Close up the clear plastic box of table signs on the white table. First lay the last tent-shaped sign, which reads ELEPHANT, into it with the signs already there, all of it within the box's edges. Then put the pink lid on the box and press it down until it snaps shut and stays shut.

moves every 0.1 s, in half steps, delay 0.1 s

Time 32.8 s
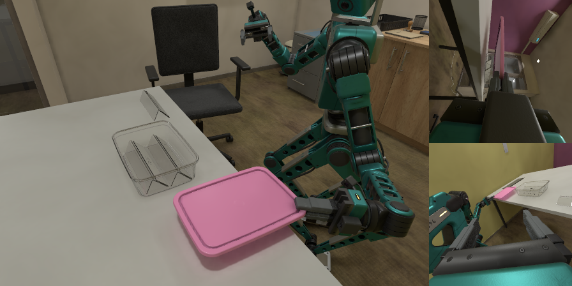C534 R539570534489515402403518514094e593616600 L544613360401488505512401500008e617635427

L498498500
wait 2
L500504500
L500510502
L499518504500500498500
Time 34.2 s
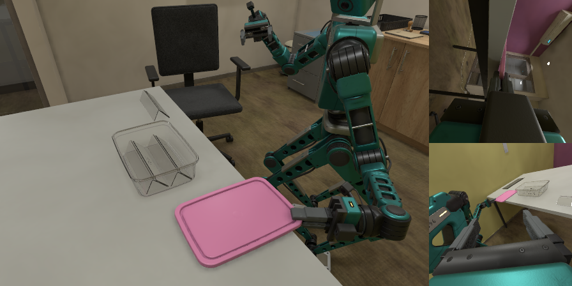C534 R539570534489515402403518514094e593616600 L543623361400499505501400500008e619634428

hold
hold
hold
hold
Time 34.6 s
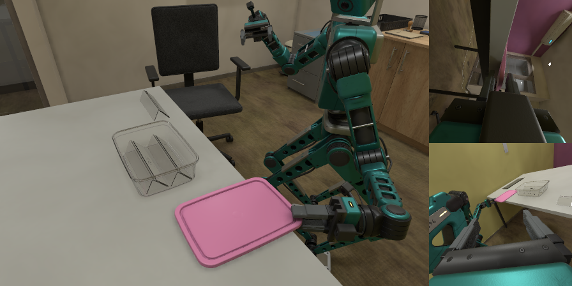C534 R539570534489515402403518514094e593616600 L543623361400500506500400500030e619634428

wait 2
L508500499
L518500498
L532498498
L542494498
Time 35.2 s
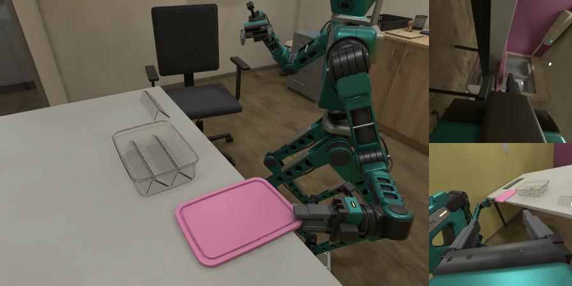C534 R539570534489515402403518514094e593616600 L546623361400500506500400500030e621633428

L542482498
L534468497
L514450502
L493436509
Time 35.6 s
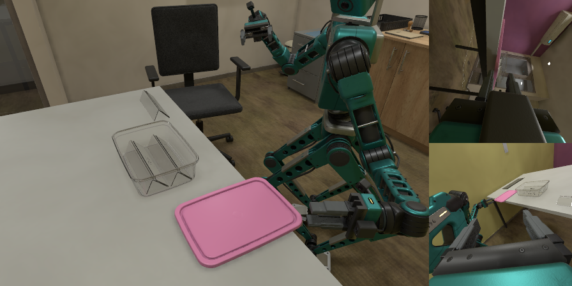C534 R539570534489515402403518514094e593616600 L554618361400500505500400500030e626631428

L470428518
L455430526498502500540
L447440538492506501540
L446452548486512502540
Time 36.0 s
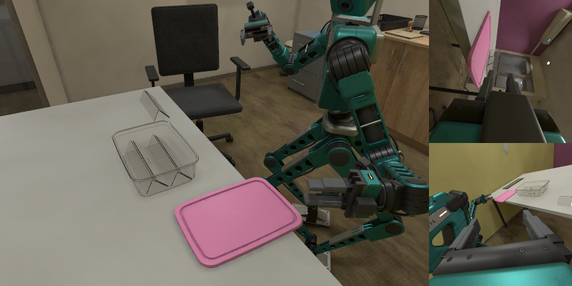C534 R539570534489515402403518514094e593616600 L547603365400501507500400502030e626630425

L443468558480516503540
L444482566476520501540
L447488570474522502535
L447492572474524502500
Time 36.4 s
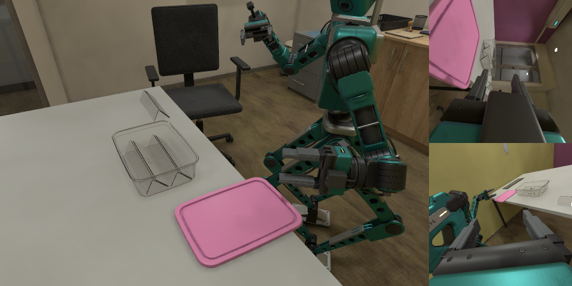C534 R539570534489515402403518514094e593616600 L534597379402502520502402518062e621631422

L447494572474524500500
L447494570472524500500
L447496570472524502500
L447498572474524502500
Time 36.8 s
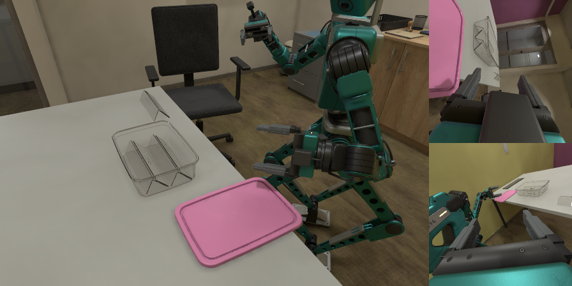C534 R539570534489515402403518514094e593616600 L522595394407508536507407537084e616631417

L447498570474524500500
L449498569472524500500
L449500569472524502500e453492466
L449502568474524502500
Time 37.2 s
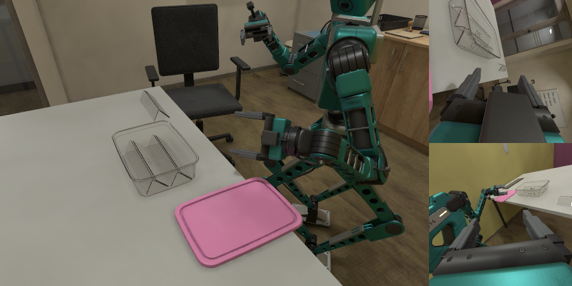C534 R539570534489515402403518514094e593616600 L510595410415516550516417553084e607630409

L449502568474524500500
L449502568474524500500
L449502568472522502500
L451504567472522502500
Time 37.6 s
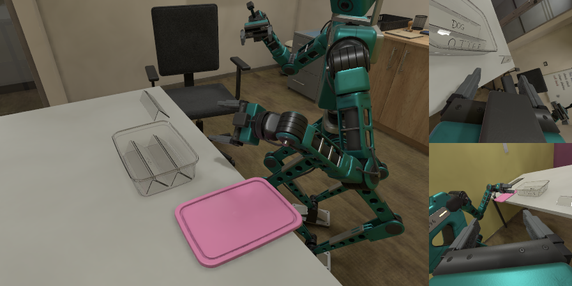C534 R539570534489515402403518514094e593616600 L498595425426528561527429565084e594625400

L451504567474524500500
L448504566474524500500
L448506566474524502500
L448506566474524502500
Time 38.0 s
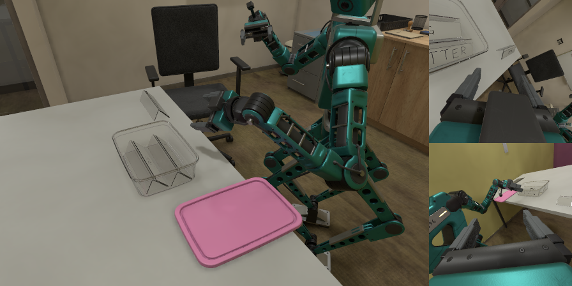C534 R539570534489515402403518514094e593616600 L487597440437541566540444573084e578615392

L448506566474522502500
L448506564474522502500e411444498
L448506564472524502500e407452517
L448506564472524502500e406464537
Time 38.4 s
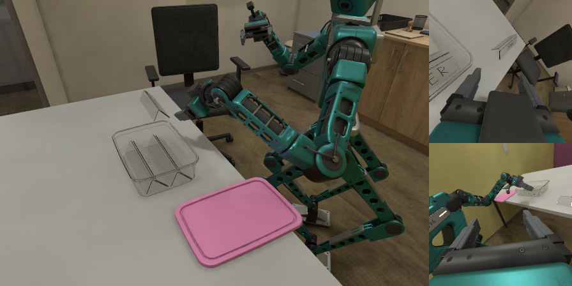C534 R539570534488515402403518514094e593616600 L475598454449555566553460574084e559603391

L448506564474522500500e409476555
L446508564474522500500
L446506566474524502500
L449506568474524502500
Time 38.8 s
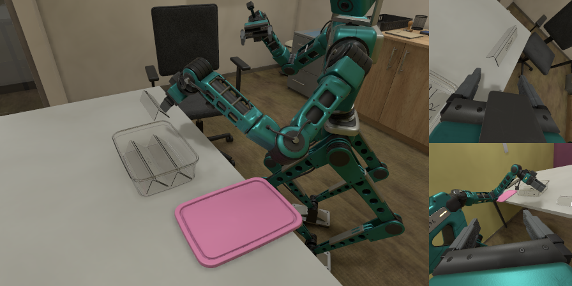C534 R539570534489515402403518514094e593616600 L463600467460568561566475571084e539598405

L448508566474524502500
L448508566474524502500
L448508566474524502500
L448508564474524502500
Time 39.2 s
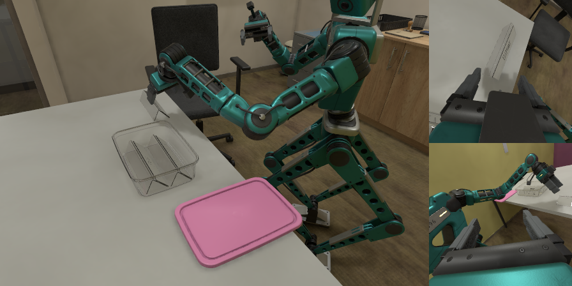C534 R539570534489515402403518514094e593616600 L452602481471580553579489561084e525589424

L453508557476520501500
L460506550480516501500
L471504536486512500500
L481504525490508501500
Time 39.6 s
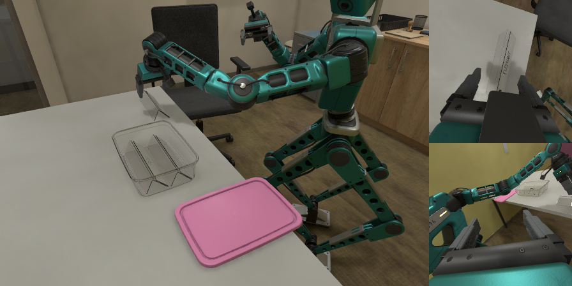C534 R539570534489515402403518514094e593616600 L442604492478588542587498549084e518577443

hold
hold
L500498500500500500500
hold
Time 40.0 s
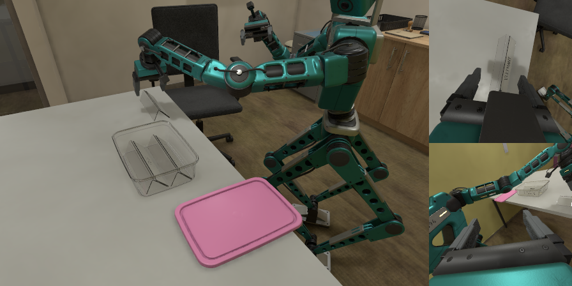C534 R539570534489515402403518514094e593616600 L440605494479589540588500547084e518575446

L500500502
hold
hold
L499506504
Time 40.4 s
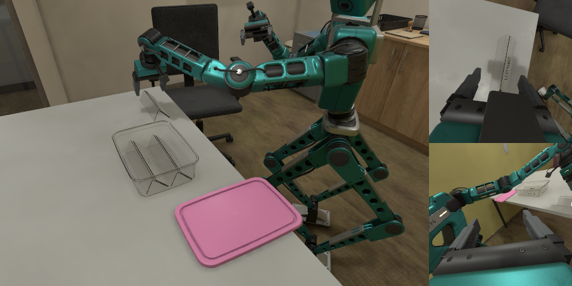C534 R539570534489515402403518514094e593616600 L440605494479589540588500547084e518575446

L499516506
L499530510498502498500
L498540512496502499500
L498546516496502499500
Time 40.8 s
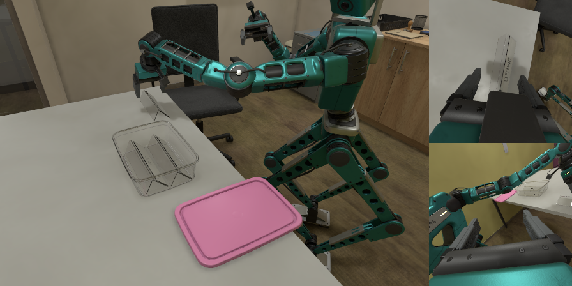C534 R539570534489515402403518514094e593616600 L440609496480590539589500546084e518576449

L498550516496502499492
L498546512496502499500
L499538508
L499526504
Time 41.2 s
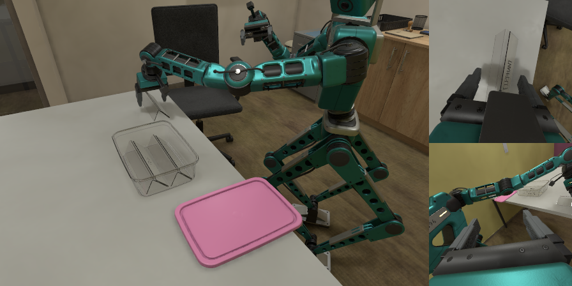C534 R539570534489515402403518514094e593616600 L439619499481591537589500545076e518578453

L500520502
L500510502
L500506500
hold
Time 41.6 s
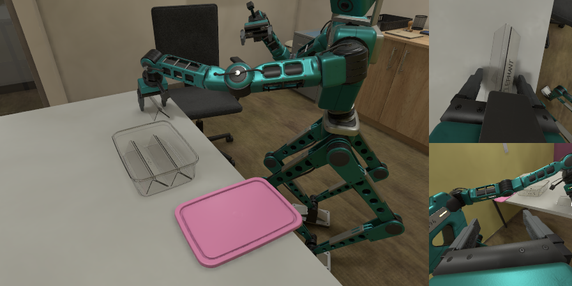C534 R539570534489515402403518514094e593616600 L439623499481591537589500545076e519579454

hold
L500502500498500498496
hold
L500502500500500500496
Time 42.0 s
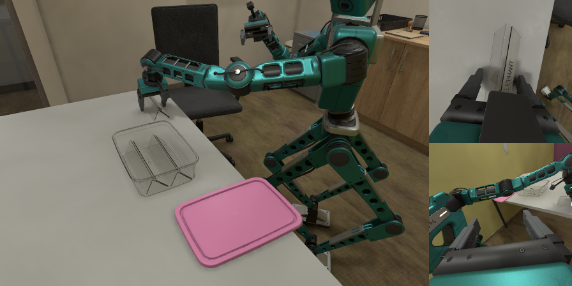C534 R539570534489515402403518514094e593616600 L440623500482592536589500545072e519578455

L498502498500500500496
hold
L500502500500500500496
hold
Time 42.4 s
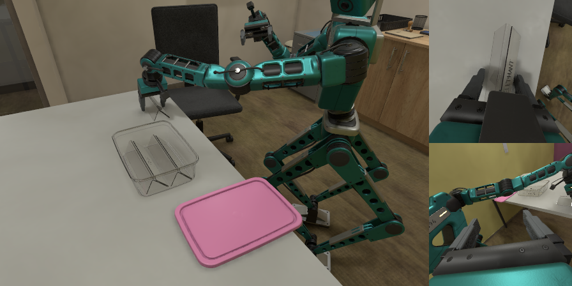C534 R539570534489515402403518514094e593616600 L440623499482592536589500545064e519578455

L500502500500500502496
hold
L498502498500500500496
hold
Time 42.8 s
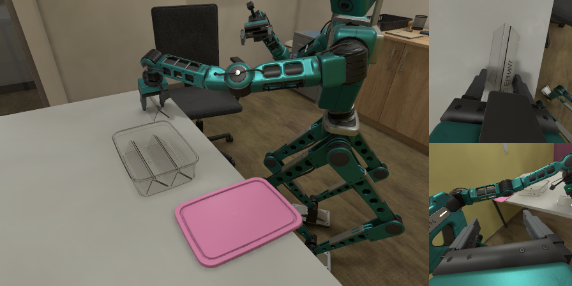C534 R539570534489515402403518514094e593616600 L440623499482591536589500545058e519578454

L498502500500500500496
hold
L500502500500498500496
hold
L500502500500500500500
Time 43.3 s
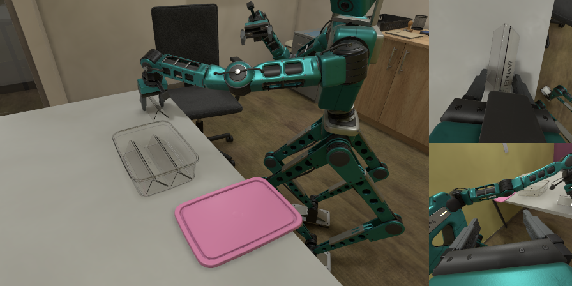C534 R539570534489515402403518514094e593616600 L439623499482591536589500546058e519579454

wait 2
L500496500
L500488500
L499474496
L503464490
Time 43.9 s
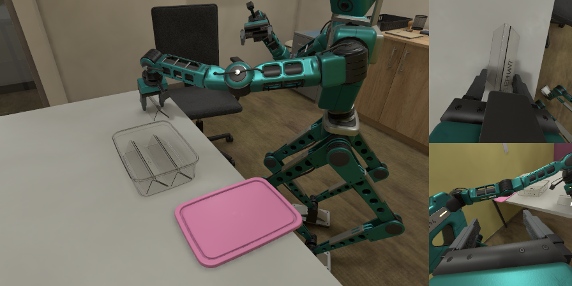C534 R539570534489515402403518514094e593616600 L439622499482591536589500546058e518578454

L507454477
L513450460
L516448441
L520452427
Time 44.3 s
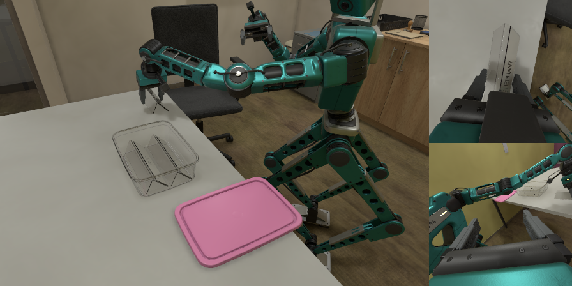C534 R539570534489515402403518514094e593616600 L442612492481591536589500546058e518578444

L523456418500498498500
L525460414e512498424
L524464412
L526472410
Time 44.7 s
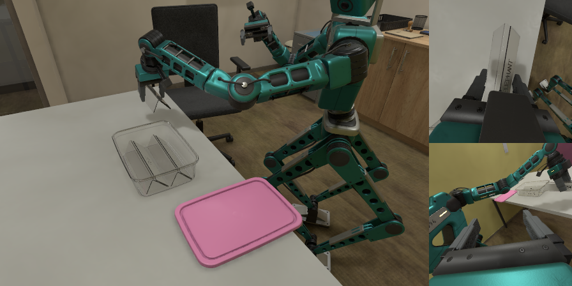C534 R539570534489515402403518514094e593616600 L447602474481591536588500547058e521579427

L526478408500498500500
L526482406
L528488407
L528492405
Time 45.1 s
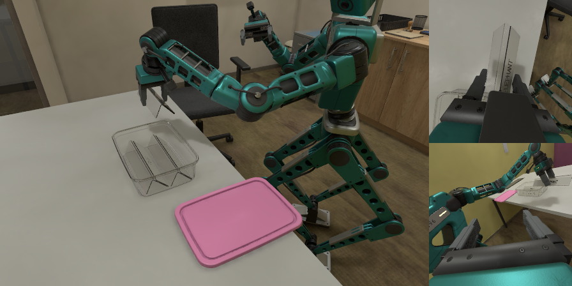C534 R539570534489515402403518514094e593616600 L453597454481591536588500547058e527580412

L528498405
L526504406500498500500
L526508406
L526510408
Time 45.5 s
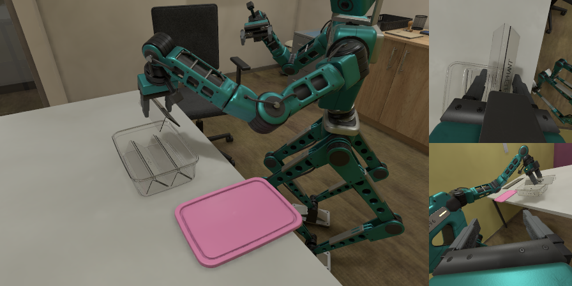C534 R539570534489515402403518514094e593616600 L459597433480591536588500548058e535581400

L525510418
L521510431500498500500
L513508450
L508506469
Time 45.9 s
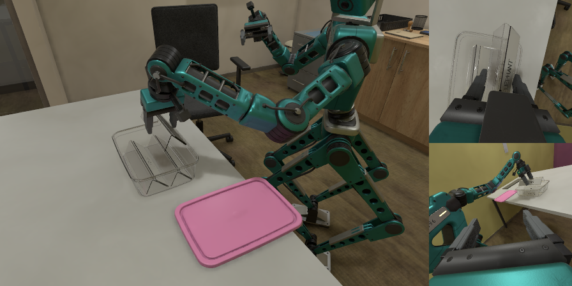C534 R539570534489515402403518514094e593616600 L464599416480591536587500549058e542580392

L504504485
hold
L500500500
hold
